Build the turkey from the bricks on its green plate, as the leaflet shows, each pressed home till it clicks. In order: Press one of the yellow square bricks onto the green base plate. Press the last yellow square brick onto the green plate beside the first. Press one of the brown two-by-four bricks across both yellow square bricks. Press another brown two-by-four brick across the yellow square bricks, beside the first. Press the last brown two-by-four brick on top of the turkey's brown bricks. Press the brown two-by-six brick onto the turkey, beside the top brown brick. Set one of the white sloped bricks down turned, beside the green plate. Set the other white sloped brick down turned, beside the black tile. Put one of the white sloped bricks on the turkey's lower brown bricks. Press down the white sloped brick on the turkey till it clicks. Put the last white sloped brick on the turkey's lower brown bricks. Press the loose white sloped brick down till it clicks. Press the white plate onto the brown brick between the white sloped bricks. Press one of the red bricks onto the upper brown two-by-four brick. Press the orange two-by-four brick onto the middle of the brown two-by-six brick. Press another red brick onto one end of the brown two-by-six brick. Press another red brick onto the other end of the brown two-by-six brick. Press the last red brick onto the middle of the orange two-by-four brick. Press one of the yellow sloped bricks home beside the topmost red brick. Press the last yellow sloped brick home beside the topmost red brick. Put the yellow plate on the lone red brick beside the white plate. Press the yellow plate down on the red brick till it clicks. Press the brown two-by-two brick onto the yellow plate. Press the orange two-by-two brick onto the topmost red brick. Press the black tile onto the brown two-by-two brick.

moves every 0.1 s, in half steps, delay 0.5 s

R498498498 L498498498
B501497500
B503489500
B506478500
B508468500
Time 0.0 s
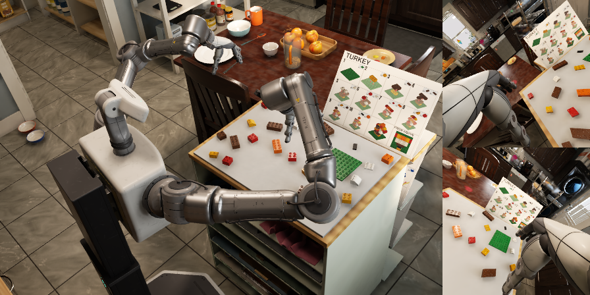C542 R536743530500600500580500560104t509490633i525612635m507613635r489613631e537728439 L478741633500600500420500440104t509510633i525388635m506387635r489387631e382729648

B511458500
B513450500
B515443500
B516439500
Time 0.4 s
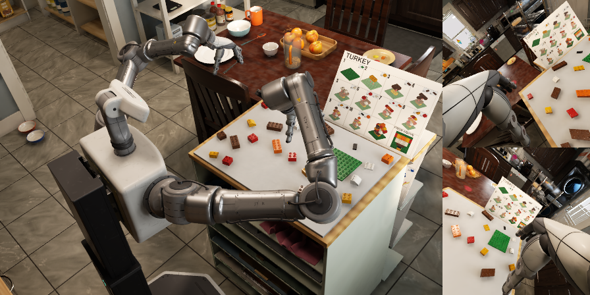C542 R538742529500600500580500560104t509490633i525612635m507613635r489613631e538728437 L480741632500600499420500440104t509510633i525388635m506387635r489387631e384729647

B517436501
L498498498 B517435500
B516436500
B515440500
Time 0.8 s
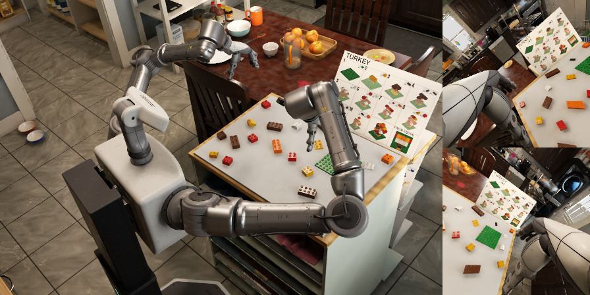C542 R555743516500600500580500560104t509490633i525612635m507613635r489613631e552728426 L496741618500600500420500440104t509510633i525388635m506387635r489387631e399729636

B514445500
B513452500
B510461500
B508470500
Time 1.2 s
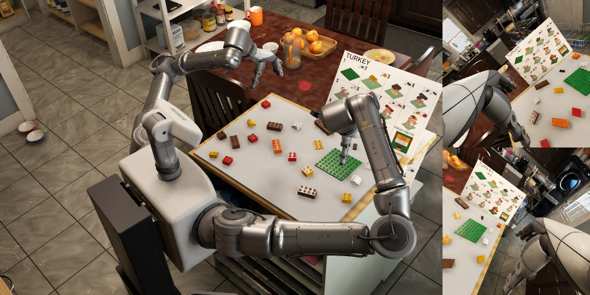C542 R577743498500600500580500560104t509490633i525612635m507613635r489613631e574728409 L519741601500600500420500440104t509510633i525388635m506387635r489387631e420729618

B505480500
hold
hold
R491496504
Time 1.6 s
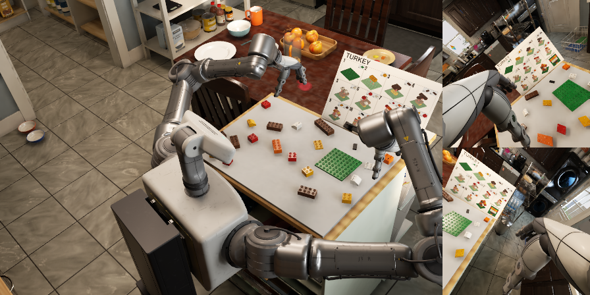C542 R595743483500600500580500560104t509490633i525612635m507613635r489613631e593728393 L537741585500600500420500440104t509510633i525388635m506387635r489387631e439729602

hold
hold
hold
hold
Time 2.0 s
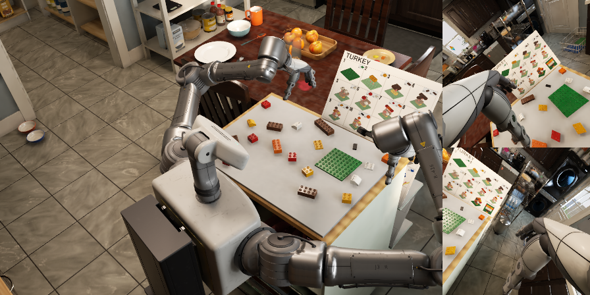C542 R601743478500600500580500560104t509490633i525612635m507613635r489613631e601728387 L543741581500600500420500440104t509510633i525388635m506387635r489387631e446729596

hold
hold
hold
hold
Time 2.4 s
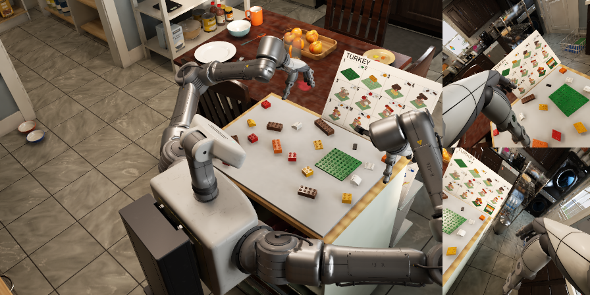C542 R600743479500600500580500560104t509490633i525612635m507613635r489613631e600728387 L542741581500600500420500440104t509510633i525388635m506387635r489387631e446729597

hold
hold
hold
hold
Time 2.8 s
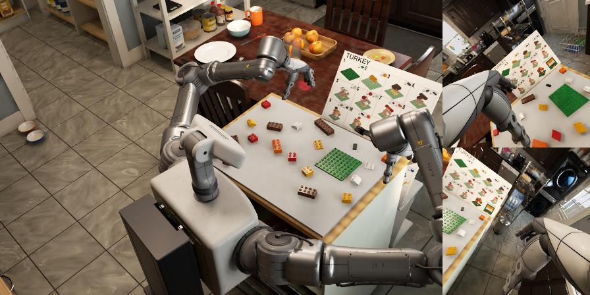C542 R600743479500600500580500560104t509490633i525612635m507613635r489613631e600728387 L542741581500600500420500440104t509510633i525388635m506387635r489387631e446729597

Lr500505501
Lr499529498
Li501500500r499563474
Lr500561447
Lr506534449
Lr503507469
Lr500501491
Lr499500495
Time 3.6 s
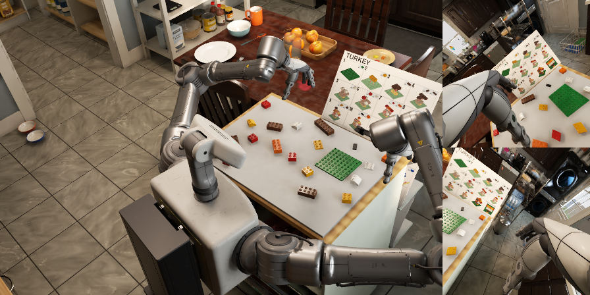C542 R600743479500600500580500560104t509490633i525612635m507613635r489613631e600728387 L542741581500600500420500440104t509510633i525388635m506387635r487408631e446729597

L498494498t501495501i500503501m500503500
L498486498t501492501i500507501m500506500
L499482496t502490500i500510500m500509500
L499486494t502490500i500510500m500510500
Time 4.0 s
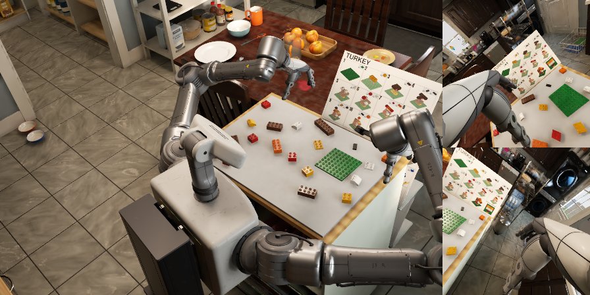C542 R600743479500600500580500560104t509490633i525612635m507613635r489613631e600728387 L542741581500600500420500440104t509510633i526388635m506387635r490457575e446729597

L498500489500502500500t502490500i500509499m500511500
L499518484t501495500i500504500m500510500
L500540478500504500500t501495500i500504500m500505500
L502560472500506500500t500499500i500501500m501500500
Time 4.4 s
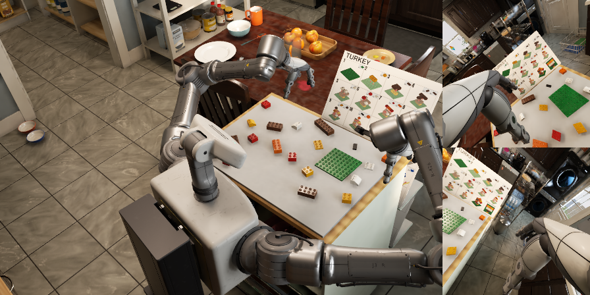C542 R600743479500600500580500560104t509490633i525612635m507613635r489613631e600728387 L542739581500600500420500440095t510504634i526394636m506392635r489457572e447729596

L503576464500506500500t500490500i500506500m500504500r500499498
L504582460500506500500t500499500i500501500m500502500r501500500
L505584456500506500500t500497500i500502500m500502500
L506586452500508500500t499503500r500500501
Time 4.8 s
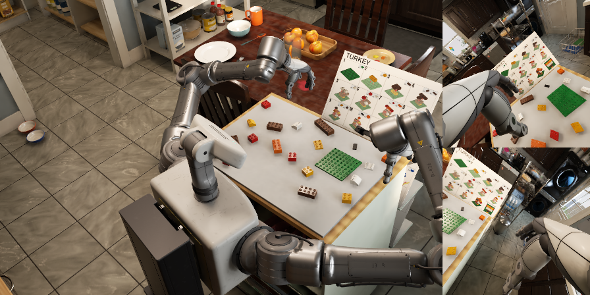C542 R600743479500600500580500560104t509490633i525612635m507613635r489613631e600728387 L542741579500600500419500441073t511493634i526403635m506405635r489457572e447729596

L506588452500508500500
L505586454500508500500
L505586456500508500500
L504586460498506500500t500501500
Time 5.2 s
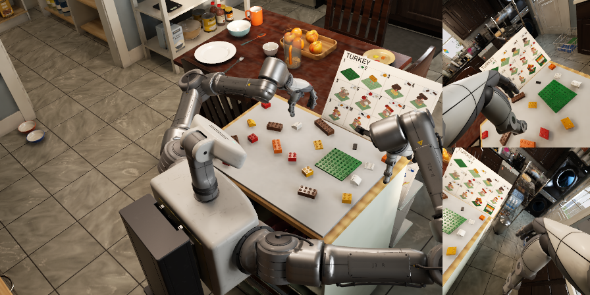C542 R600743479500600500580500560104t509490633i525612635m507613635r489613631e600728387 L544758571500600500417500445065t512488634i526407636m507408635r489457571e448737597

L503586466498506500500
L502586472e502554488
L500580478500502500500
L499568485500502498500
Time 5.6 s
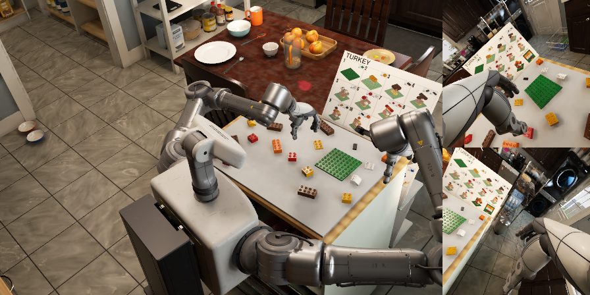C542 R600743479500600500580500560104t509490633i525612635m507613635r489613631e600728387 L545777561500600500413500450066t512490634i526408635m507408635r489457572e451749596

L498554491
L499532496500502500500
L498514498
hold
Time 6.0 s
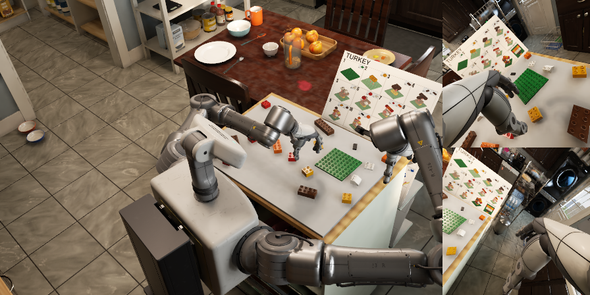C542 R600743479500600500580500560104t509490633i525612635m507613635r489613631e600728387 L546796554500600500412499453067t512491634i526408635m507408635r489457572e452762594

hold
hold
hold
hold
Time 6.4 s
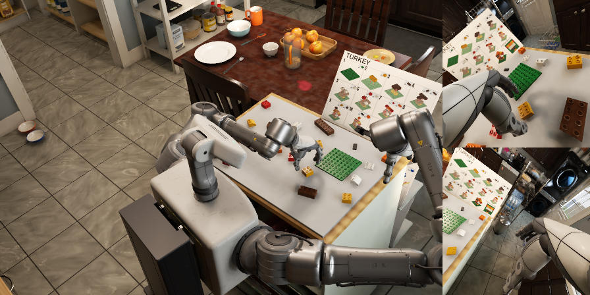C542 R600743479500600500580500560104t509490633i525612635m507613635r489613631e600728387 L547806553500600500411500454067t512491634i526408635m507408635r489457572e451770592

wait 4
L496498497
hold
hold
L498498500
hold
Li500501500m500501500
L498508500t501496500i500504500m500505500
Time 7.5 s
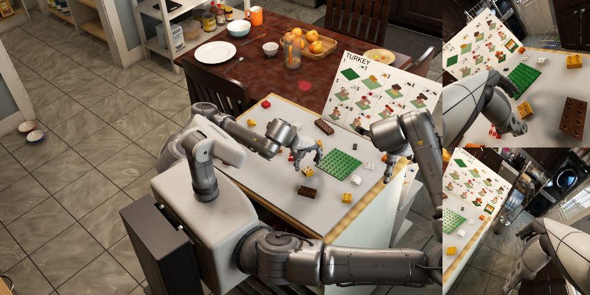C542 R600743479500600500580500560104t509490633i525612635m507613635r489613631e600728387 L546806553500600500411500454067t512491634i526408635m507408635r489457572e451770592

L500518502t501493500i500508500m500508500
L500524502t502490500i500510500m500510500
L498526500t502489500i500511500m500510500
L498524498t502490500i500511500m500511500
L498514500t502490500i500511500m500511500
L498506500t502491500i500506500m500507500
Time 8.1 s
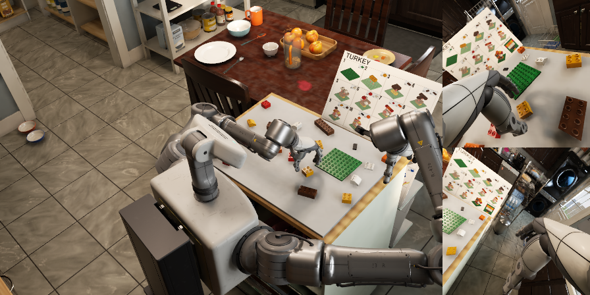C542 R600743479500600500580500560104t509490633i525612635m507613635r489613631e600728387 L546807553500600500411500454062t512489634i526410636m507411635r489457572e451771592

Lt501492500i500506500m500505500
Lt500498499i500503499m500502499
Lt501486496i499508498m500508497r500500497
Lt502475491i498513495m499513494
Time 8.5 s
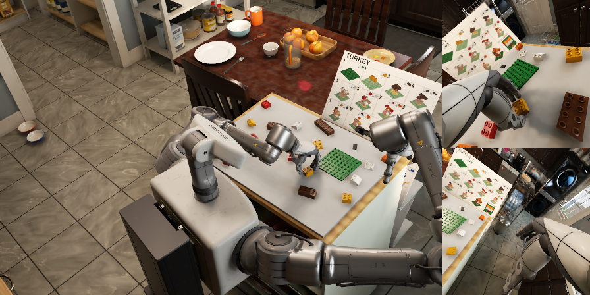C542 R600743479500600500580500560104t509490633i525612635m507613635r489613631e600728387 L547813553500600500411500454036t514476634i526424636m507424635r489457572e450774590

Lt503470489i498515495m499514494r500500497
Lt503470489i498516495m499515494r500500497
Lt503470490r500500497
Lt503471490r500500497
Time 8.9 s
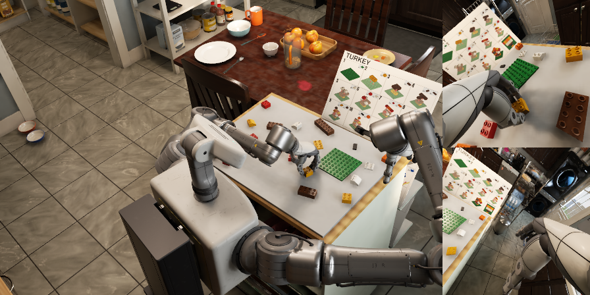C542 R600743479500600500580500560104t509490633i525612635m507613635r489613631e600728387 L547813553500600500411500454028t515473634i526429636m507428636r489456572e450775590

Lt503470490r500499497
L498498500t503470489r500499497
L498492500t503470489r500499497
L500482500500498498500t503470489r500499497
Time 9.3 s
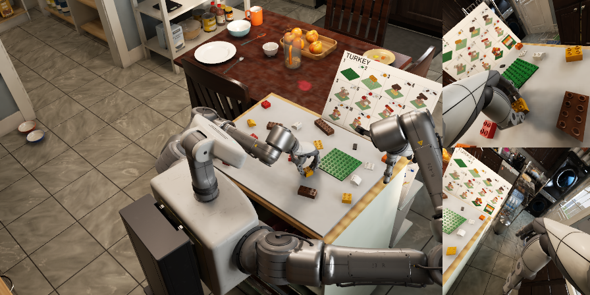C542 R600743479500600500580500560104t509490633i525612635m507613635r489613631e600728387 L547813553500600500411500454026t515471634i526429635m507429635r489456567e450775590

L515470505500496498500t503470489
L534462511500492500500t502470490r500499498
L563468521502486500500t502471490r500499499e567480493
L590482528502480500500t502471490e585488483
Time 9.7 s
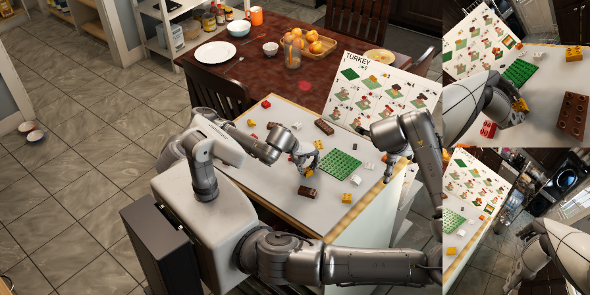C542 R600743479500600500580500560104t509490633i525612635m507613635r489613631e600728387 L547813553500600500411500454026t515471634i526430635m507429635r489455563e450775590

L605494534500476500500t502471490e593496472
L605498534500476498500t502471490e591498465
L584506527502480498500t502472490e572502468
L557516520503486496500t502472490e550506473
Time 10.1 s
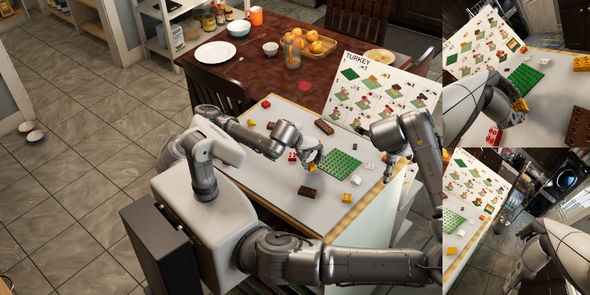C542 R600743479500600500580500560104t509490633i525612635m507613635r489613631e600728387 L552807555500600500413500450026t515471634i526429635m507429635r489454560e454772590

L529518510503492496500t502472490
L509512504t502472490
L500506502500498498500t502472490
Lt502472491
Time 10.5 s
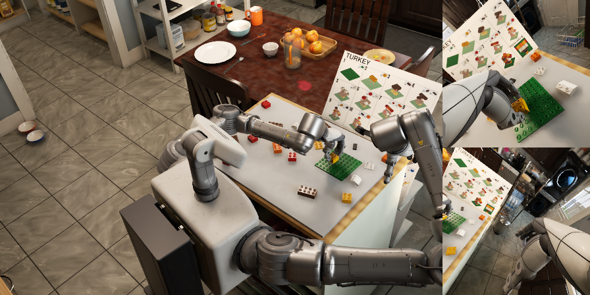C542 R601743479500600500580500560104t509490633i525612635m507613635r489613631e600728388 L574806562499600500423499436026t515471634i526430635m507429635r489454560e473770585

Lt502472491m500514495
Lt502472491
Lt502472491i497515496
Lt502472491i497514496
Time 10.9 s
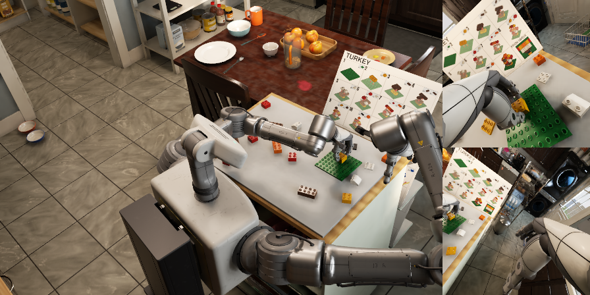C542 R600743479500600500580500560104t509490633i525612635m507613635r489613631e600728387 L580809564500600500426500432026t515471634i526430635m507430635r489454560e479771582

Lt502473491m498513495
Lt502474492
Lt502475492i499513496m499512495
Lt502475492
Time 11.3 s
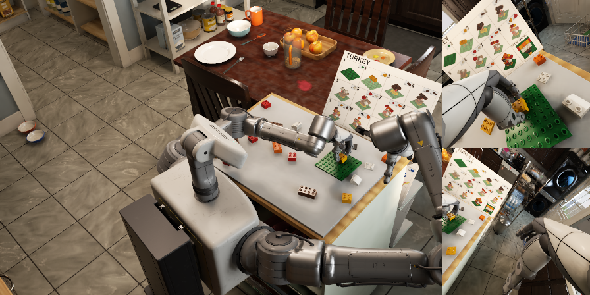C542 R600743479500600500580500560104t509490633i525612635m507613635r489613631e600728387 L580810564500600500427500432026t515472634i526430635m508430635r489454560e479771582

Lt501474492
L498500500t501474492
L498502502500500498500t501474492
L498504502t501474492
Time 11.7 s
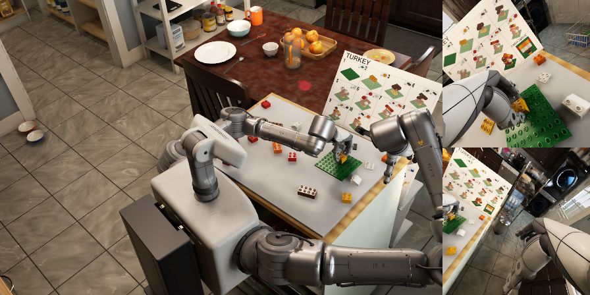C542 R600743479500600500580500560104t509490633i525612635m507613635r489613631e600728387 L580810564500600500427500432026t515472634i525430636m506430635r489454560e479771582

Lt501474492
L498502500t501474492
L498502500t501474492
Lt501474492
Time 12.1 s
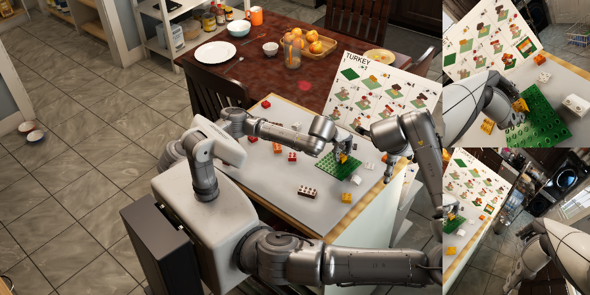C542 R600743479500600500580500560104t509490633i525612635m507613635r489613631e600728387 L580810564500600500427500432026t515472634i526430636m507430635r489454560e479772582

Lt502474492
Lt502474491
Lt502473491
Lt502473491i498514495m499513495
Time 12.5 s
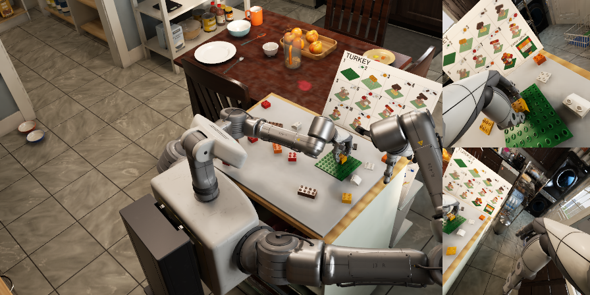C542 R600743479500600500580500560104t509490633i525612635m507613635r489613631e600728387 L581811565501600501427501432026t515472634i526430636m507430635r489454560e479772582

Lt502472490
Lt502472490
Lt502471490i497515495m499514494
Lt502470490
L498502500t502470490
L498506500t502470489
L496508499t502470489
L496510499t502470489
L498512500t502470490
L498514500t502470490
L498514502t502470490
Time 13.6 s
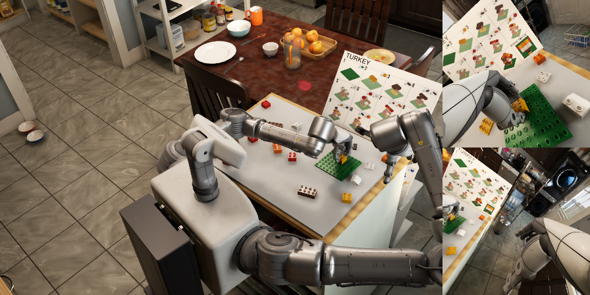C542 R600743479500600500580500560104t509490633i525612635m507613635r489613631e600728387 L581811564501600501427501432026t515472634i525430635m506430635r489454560e479772582

L496514499t501470490
Lt501470490
Lt501470490
Lt501470490
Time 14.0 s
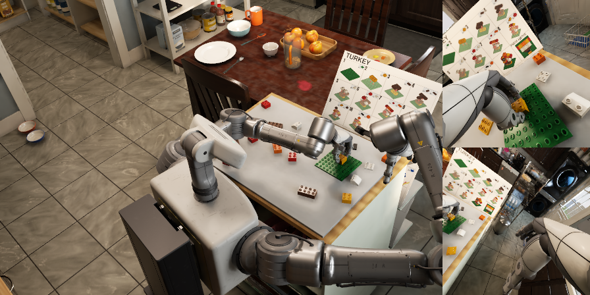C542 R600743479500600500580500560104t509490633i525612635m507613635r489613631e600728387 L581812564501600501427501432026t515472634i525430635m506430635r489454560e479773581

Lt501470490
Lt501470490
Lt501470490
Lt501470490
Lt501470490
Lt500474492i499513496m500512495
L498510500t500489498i499506499m500505499
L498506500t500501500i499500500m499500500
L498502500i500499500m500499500
L496498499i500499500m500499500
L496486499t500500499i500499500m500499500
L496474499t500501500i500498500m500498500
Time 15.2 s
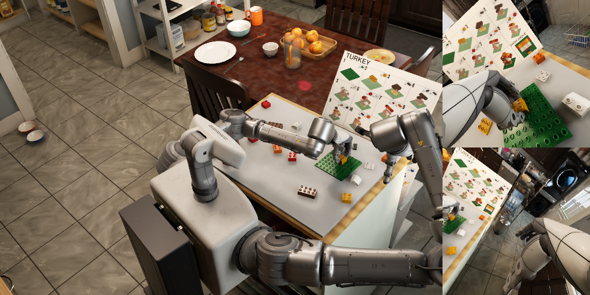C542 R600743479500600500580500560104t509490633i525612635m507613635r489613631e600728387 L581812564501600501426502432026t515472634i525430635m506430635r489454560e479773581

L496460491500506500500t499505500i500494500m500493500r500501502
L497452477500514500500t499508500i500491500m500491500r500501506
L495462452500528500500t498509500i500489500m500489500r500503507
L491484425500544500500t498509500i500489500m501489500r500502507e499488506
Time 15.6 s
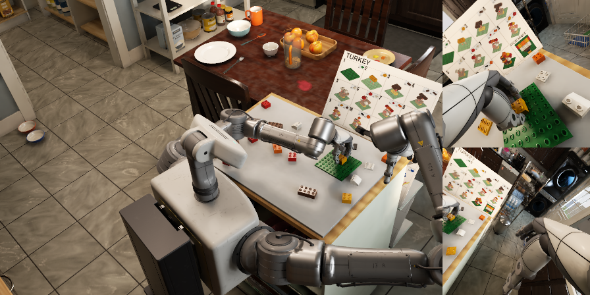C542 R600743479500600500580500560104t509490633i525612635m507613635r489613631e600728387 L581812565501600500427501432029t515474634i525429635m506429635r489454560e479773581

L487496402500558500500t498509500i500489500m501489500r500501505
L488498389500568502500
L487498383498572502500r500500502
L487500383498570502500
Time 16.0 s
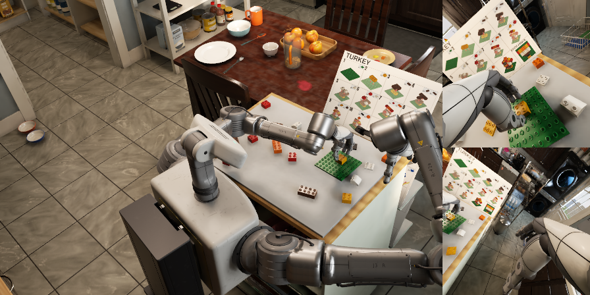C542 R600743479500600500580500560104t509490633i525612635m507613635r489613631e600728387 L580805562501600501423501436040t514479634i525422636m506422635r489455563e479770582

L488504396498562502500
L491508414498552500500
L493512442498536500500
L494516470498520500500
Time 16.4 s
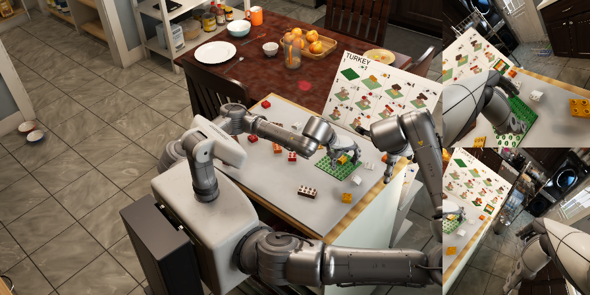C542 R600743479500600500580500560104t509490633i525612635m507613635r489613631e600728387 L579803543501600501404501471065t512489634i525409636m507408635r489457570e480768583

L496510489
L496504497
L498500500498500500500
hold
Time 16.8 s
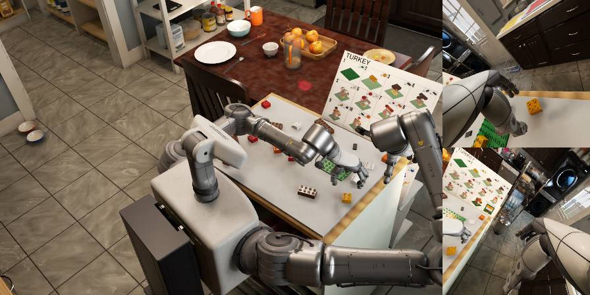C542 R600743479500600500580500560104t509490633i525612635m507613635r489613631e600728388 L577803522500600501401500513067t512491634i525408636m507407635r489457571e484768581

L498498500
hold
hold
L498508500t501496500i500502500m500503500
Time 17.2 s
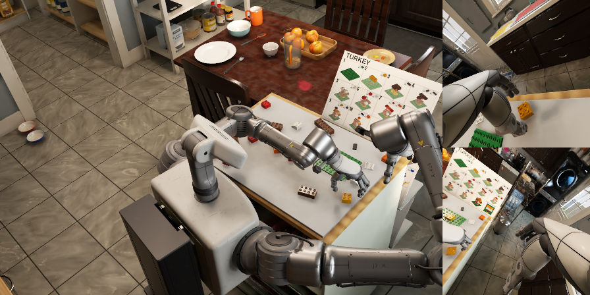C542 R600743479500600500580500560104t509490633i525612635m507613635r489613631e600728388 L576806516500600501403500526067t512491634i525408636m507407635r489457571e485769580

L498520502500500502500t501492500i500506500m500506500
L498526502t502489501i501509500m500509500e498508498
L496526499t502489501i501510500m500510500
L496520499t502490500i500510500m500511500
L496512499t502491500i500511500m500511500
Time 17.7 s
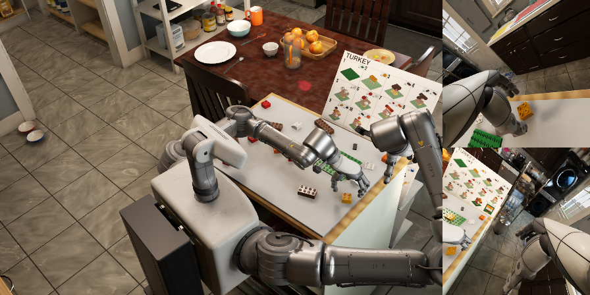C542 R600743479500600500580500560104t509490633i525612635m507613635r489613631e600728387 L577806516500600500403500526067t512490634i525408636m507408635r489457571e484769580

L498504502t502490500i500511500m500511500
Lt500499499i500502499m500502499
Lt501489497i499505498m499505498r500500498
Lt502477493i498510497m499510496r500500497
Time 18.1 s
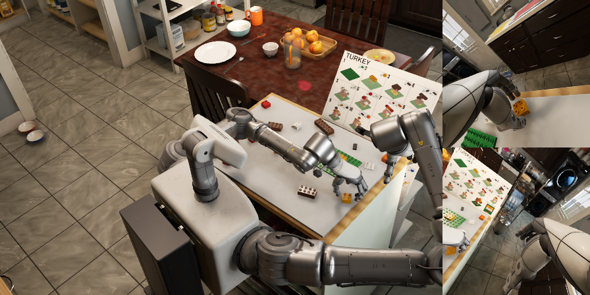C542 R600743479500600500580500560104t509490633i525612635m507613635r489613631e600728387 L576812516499600500403499526044t514478634i526418636m507418635r489457571e484771579

Lt503471490i498514496m499513495r500500497
Lt502473490i498514496m500513495r500500497
Lt502472490i498516496m500515495r500500497
Lt502472490r500500497
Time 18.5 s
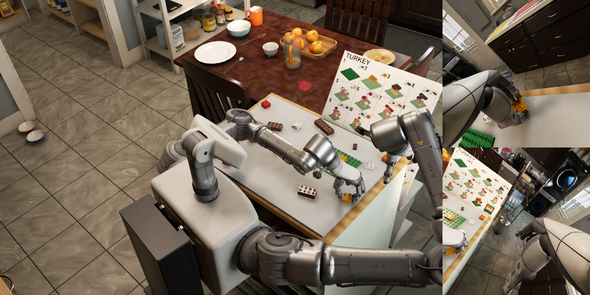C542 R600743479500600500580500560104t509490633i525612635m507613635r489613631e600728387 L577813516499600500403499526030t515473634i526427635m507427635r489457571e484772579

Lt502472490m499515494r500499497
Lt502472490r500499497
L496496499t502472490r500499497
L497484504t502472489
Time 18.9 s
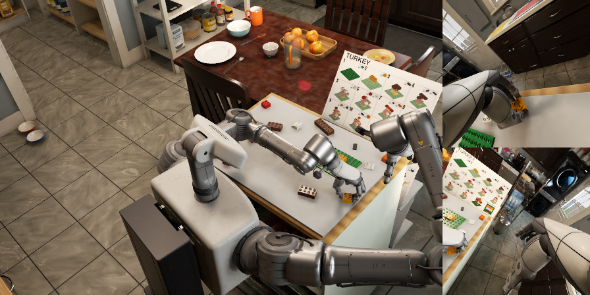C542 R600743479500600500580500560104t509490633i525612635m507613635r489613631e600728387 L577813516499600500403499526026t515469633i525427635m507427635r489457567e484772579

L498470510500504498500t502472489r500499498
L496450532500514498500t502472489
L492438558500524500500t502472490r500498499
L490452590500534502500t502472490
